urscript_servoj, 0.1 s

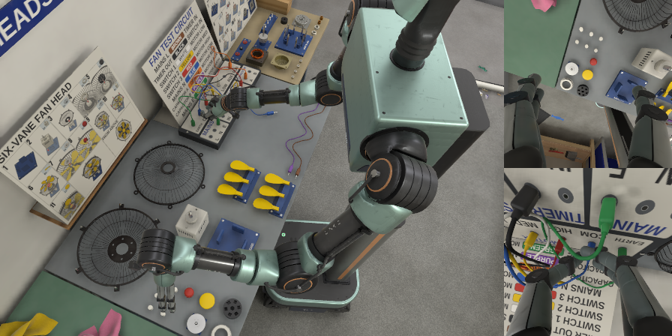R joints 0 9 76 -20 -41 -64, 533 -384 881, 58 -34 -74, 28 94 -22, 3, tips 0 -15 144, 12 -2 141, -12 14 147. L joints 25 17 89 17 -114 90, 530 340 1080, 0 0 -100, 0 -100 0, 126, tips 0 75 145, 12 -74 147, -12 -74 147. Torso joints 930. Base. Camera 355 581 2070, -1 -51 -86, -100 -5 5
servoj([-0.0072, 0.1551, 1.3223, -0.3565, -0.7098, -1.1137]) # right
rq_move(248) # right
set_thumb([0.000, -0.015, 0.144]) # right
set_index([0.012, -0.002, 0.141]) # right
set_middle([-0.012, 0.014, 0.147]) # right
servoj([0.4354, 0.2925, 1.5516, 0.2907, -1.9873, 1.5646]) # left
rq_move(0) # left
set_thumb([0.000, 0.075, 0.145]) # left
set_index([0.012, -0.074, 0.147]) # left
set_middle([-0.012, -0.074, 0.147]) # left
set_torso([0.930])
set_base([0.000, 0.000, 0.0000])

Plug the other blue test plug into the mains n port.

servoj([-0.1166, 0.1268, 1.5623, -0.4473, -0.8759, -0.9832]) # right
rq_move(219) # right
set_thumb([0.000, -0.018, 0.145]) # right
set_index([0.012, 0.016, 0.146]) # right
set_middle([-0.012, 0.019, 0.146]) # right
servoj([0.4385, 0.2915, 1.5437, 0.2888, -1.9836, 1.5624]) # left
set_base([0.000, 0.000, 0.0003])
